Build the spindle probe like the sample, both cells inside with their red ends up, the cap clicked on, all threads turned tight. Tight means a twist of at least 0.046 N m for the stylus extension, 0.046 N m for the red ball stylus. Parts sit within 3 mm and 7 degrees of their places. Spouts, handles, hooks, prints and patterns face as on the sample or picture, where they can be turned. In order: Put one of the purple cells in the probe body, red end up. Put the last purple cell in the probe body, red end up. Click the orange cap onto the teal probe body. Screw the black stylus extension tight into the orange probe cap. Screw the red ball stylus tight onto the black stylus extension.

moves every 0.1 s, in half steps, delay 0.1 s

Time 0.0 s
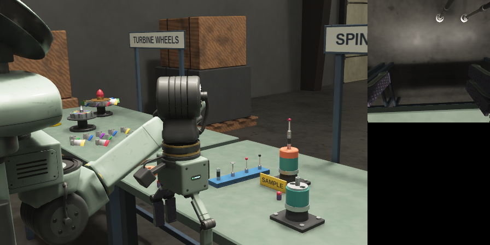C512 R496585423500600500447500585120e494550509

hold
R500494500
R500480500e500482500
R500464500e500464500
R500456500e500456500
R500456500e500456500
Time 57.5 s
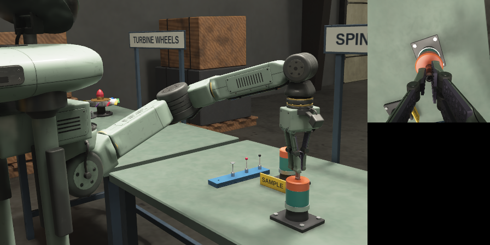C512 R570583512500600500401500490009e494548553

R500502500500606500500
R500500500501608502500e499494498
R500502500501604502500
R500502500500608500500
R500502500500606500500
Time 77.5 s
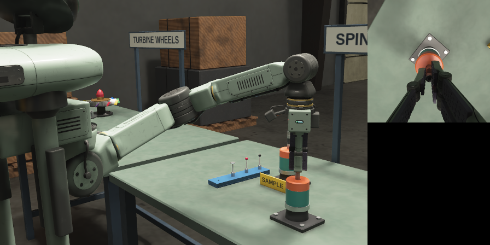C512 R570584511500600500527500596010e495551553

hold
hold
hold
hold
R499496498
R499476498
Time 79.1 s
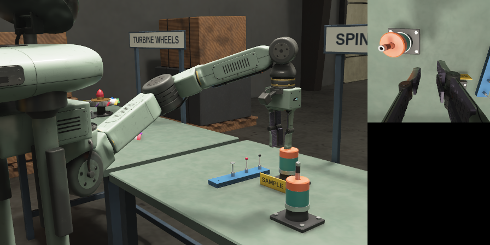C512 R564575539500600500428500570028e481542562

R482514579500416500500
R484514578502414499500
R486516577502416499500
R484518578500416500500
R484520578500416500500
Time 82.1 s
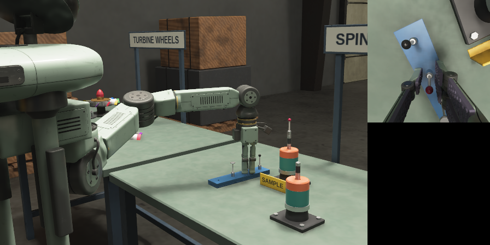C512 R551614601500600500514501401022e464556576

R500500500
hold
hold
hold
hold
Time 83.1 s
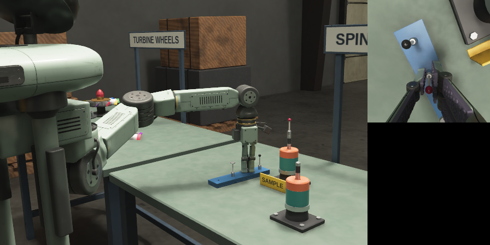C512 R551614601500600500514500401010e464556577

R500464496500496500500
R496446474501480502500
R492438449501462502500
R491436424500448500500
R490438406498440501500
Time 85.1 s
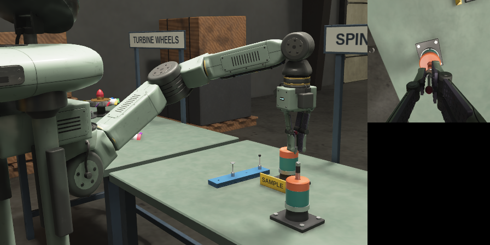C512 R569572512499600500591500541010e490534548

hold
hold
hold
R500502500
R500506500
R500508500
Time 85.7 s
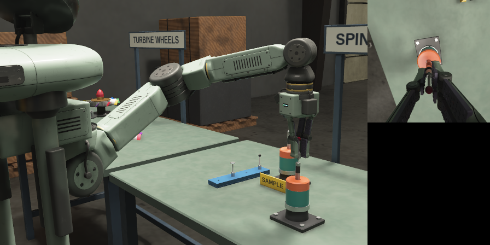C512 R570575512500600500590500543010e490534549

R498510501
R498510501
R500506500
R500504500
hold
hold
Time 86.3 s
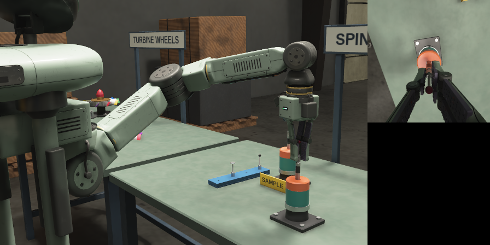C512 R570576512500600500590500543010e490535549

R500502500500546500500
R500502500500592500500
R500502500500610500500
R500502500500610500500
R500502500500612500500
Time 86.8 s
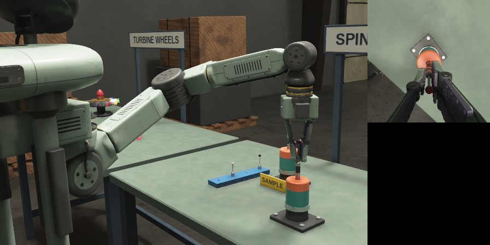C512 R570576512500600500596500472010e491539550

R500502500500612500500
R500502500500612500500
R500502500500608500500
R500502500500610500500
R500502500501612502500
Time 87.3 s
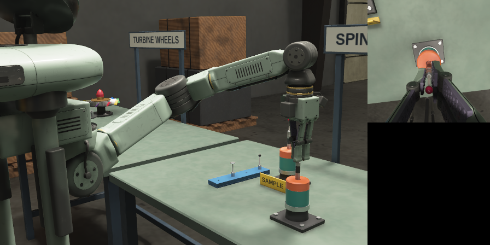C512 R570576512500600500525500403010e494544551

R499502498501610502500
R499502498500608500500
R499502498498610501500e500500500
R500502500499612503500
R499502498500610500500
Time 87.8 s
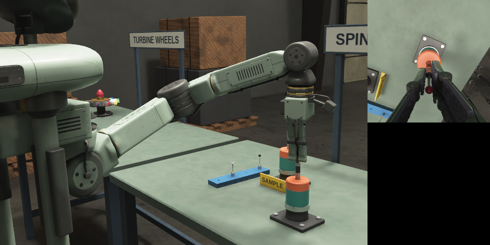C512 R570577512500600500430500429010e495546551

R497502499500610500500e499504503
R498502501500610500500e496492500
R498502501500612500500
R498502501500610500500
R498502501501610502500e497492499
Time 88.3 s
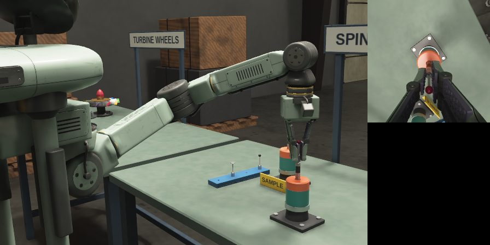C512 R570577511500600500403500523010e495547551

R498502501501608502500
R498502501500610500500
R498502501500610500500
R498502501501610502500e497492499
R498502501501610502500
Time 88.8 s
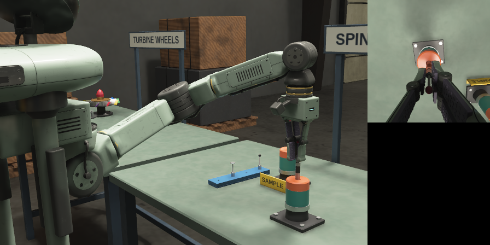C512 R570577511500600500470500595010e495546551

R499502503500600500500
R501502502500562500500
R500502500500524500500
hold
hold
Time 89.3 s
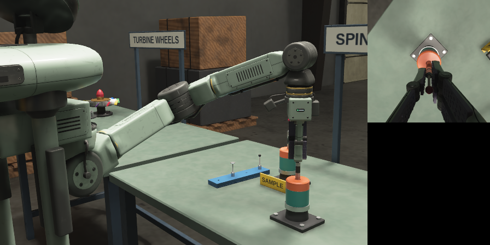C512 R570577512500600500518500598010e495547552

R500502500500494500510
R502500499500482500507
R502500499500448500500
R502498499500412500500
R501500502500394500500
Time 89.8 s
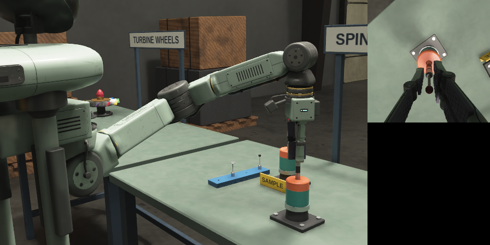C512 R570577511500600500481500598017e494546551

R500500500500394500500e491476496
R500500500500396500500
R500498500500394500500
R501498502500392500500
R501500502500396500500
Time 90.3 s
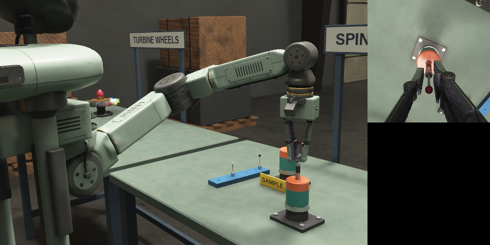C512 R570577512500600500407500537017e492540550

R500500500500394500500
R500500500500394500500
R500500500499392498500
R499500503500394500500e496496500
R498500501500394500500
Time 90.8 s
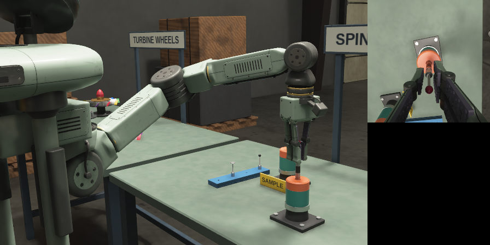C512 R570577512500600500413500450017e490536549

R500500500500396500500e497496499
R500498500502394499500e502506503
R500500500500394500500
R500502500500392500500e500500500
R498500501500394500500e500502500
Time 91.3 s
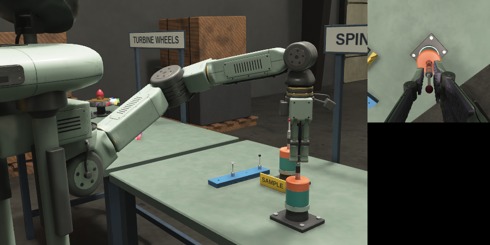C512 R570577512500600500503500400017e490536549

R500500500500392500500
R500500500500392500500e501502502
R499500498500392500500
R499502498500394500500e499496498
R500500500500394500500e503504501
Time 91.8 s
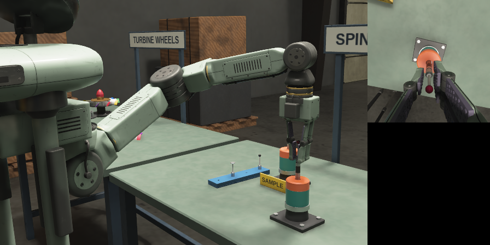C512 R570577512500600500586500449017e490535549

R500498500500394500500
R500500500500394500500e502500499
R499500498500398500483e504508502
R500500500500432500500
R500500500500470500500
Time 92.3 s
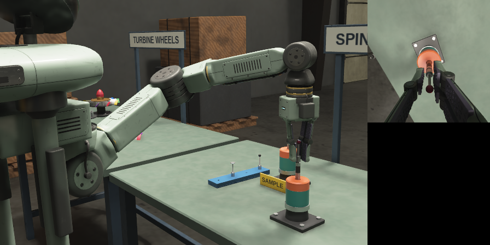C512 R570577512500600500594500534011e490536550

R500500500500502500500
R500500500500526500500
R500502500500560500500
R500502500500590500500
R500502500500604500500
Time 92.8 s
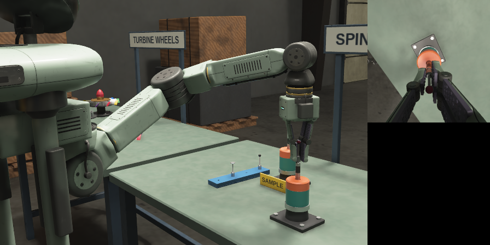C512 R570577512500600500600500497009e491538550

R500502500500606500500
R500502500500606500500
R500502500500606500500
R500502500500604500500
R500502500501608502500
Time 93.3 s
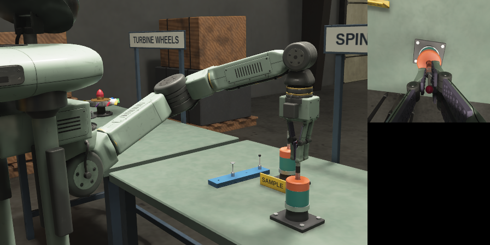C512 R570577512500600500553500415009e493543551

R500502500501608502500
R500502500498606501500
R500502500498608501500
R500502500500606500500e500500500
R500502500500606500500
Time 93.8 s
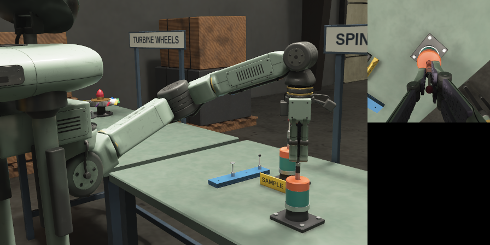C512 R570577512500600500456500410009e494546551

R500502500500606500500
R500502500500606500500
R500502500500608500500e497492499
R500502500500608500500
R500502500500608500500
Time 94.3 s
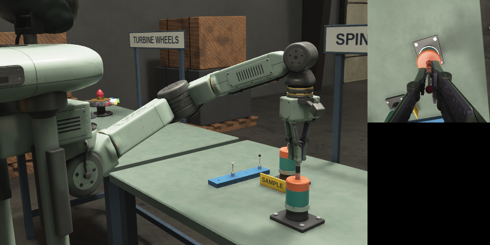C512 R570577512500600500401500487009e494546551

R500502500501608502500e503504498
R500502500501604502500e496490498
R498502501500606500500
R498502501500608500500
R500502500501606502500e503504498
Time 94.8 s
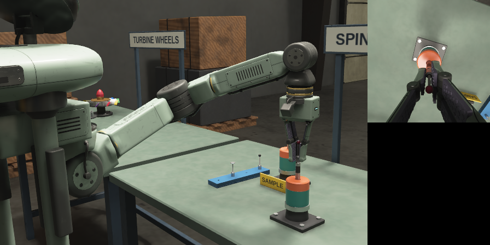C512 R570577511501600500429501570009e494546551

R500502500501604502500e496490498
R498502501500606500500
R498502501500600500500
R500502500501564502500
hold
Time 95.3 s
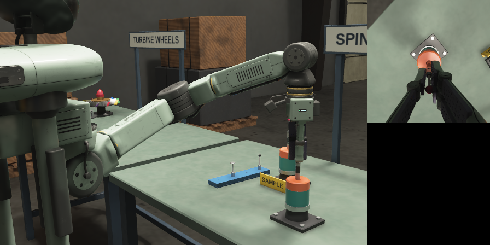C512 R570577511500600500517500599009e495547551

R500502500500502500500
R500502500500500500500
R500502500500500500510
R500500500500494500508
R500498500500482500500
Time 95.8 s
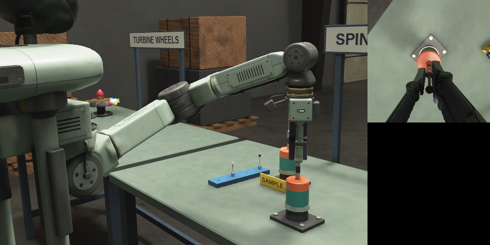C512 R570577511500600500516500599017e495547551

R500498500500448500500
R500500500500412500500
R501500502500398500500
R500498500500394500500
R500500500500392500500
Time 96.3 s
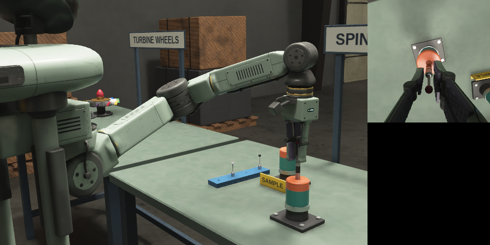C512 R570577512500600500444500583017e494544551

R500500500500392500500
R501500502500392500500
R500500500500394500500
R500500500500392500500
R500498500500394500500e489472493
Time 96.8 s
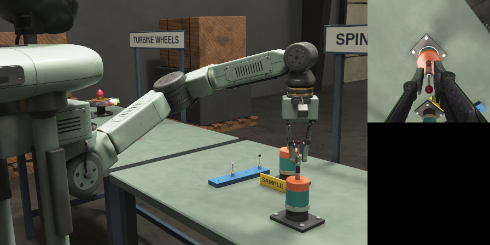C512 R570577511500600500400500498017e492539550

R501500502500392500500
R499500503500392500500e495488499
R500500500500394500500e499502503
R500500500500394500500
R500500500502392499500e500502500
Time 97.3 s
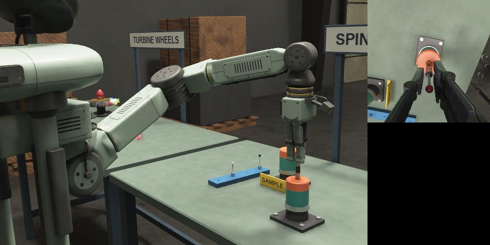C512 R570577512500600500447500415017e490535549

R498500501502392499500
R500500500500392500500e501506502
R500500500500394500500e504506502
R499500498500394500500
R499500498500394500500e500500500
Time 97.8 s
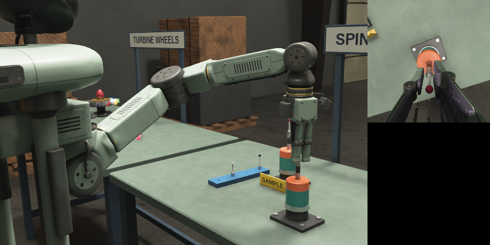C512 R570577512500600500543500410017e490535549

R498500501500394500500e501506502
R500502500500396500500
R500500500500396500500e501502502
R499498498500392500500
R500500500500392500500e503504501
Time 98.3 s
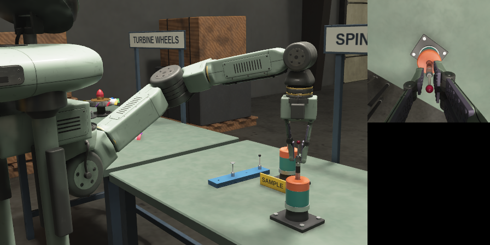C512 R570577512500600500599500487017e490536550

R500500500500400500483e503508501
R500500500500432500500
R500500500500468500500
R500500500500500500500
R500500500500526500500
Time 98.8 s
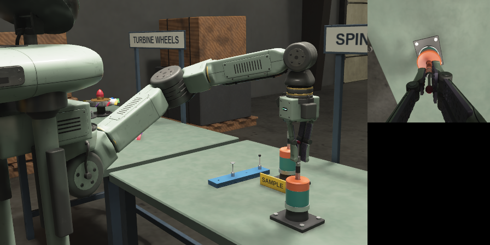C512 R570577512500600500593500536010e490536549

R500500500500560500500
R500502500500590500500
R500502500500604500500
R500502500500608500500
R501502502500606500500
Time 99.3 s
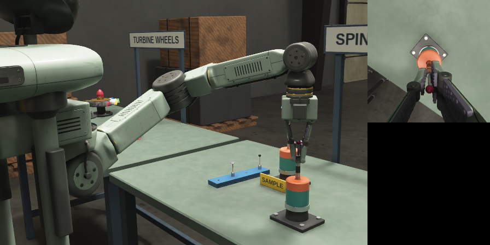C512 R570577512500600500591500459009e492540551

R500502500500608500500
R500502500500606500500
R500502500500608500500
R500502500498606501500
R500502500498606501500
